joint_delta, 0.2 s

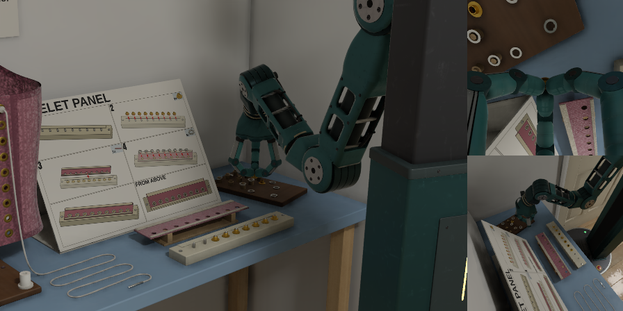R joints -14 15 109 -24 -90 -149, 495 56 817, 1 0 -100, -91 41 -1, 3, tips 0 -10 136, 9 5 136, -9 5 136. Torso joints 617. Base. Camera -1028 729 1391, 88 -36 -30, -37 -93 3

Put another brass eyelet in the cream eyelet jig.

R431451572512478473497t500504497i492496494m507496495 B500500500
